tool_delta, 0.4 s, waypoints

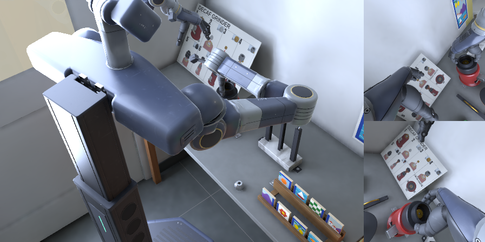R 89 1002 1129, -1 100 1, 46 0 89, 58, tips 15 10 125, 24 83 125, 7 83 125, -10 40 66, -21 39 60. L -28 887 1280, 0 100 0, -97 0 -26, 96, tips 15 12 123, 21 -106 124, 4 -106 125, -13 -107 122, -28 -104 102. Base. Camera 1981, -6 72 69, 100 8 0

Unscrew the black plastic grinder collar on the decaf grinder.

R500500500500499584490t500503500i500493500m500495500r500500499l500500500 L499500501 B500501500
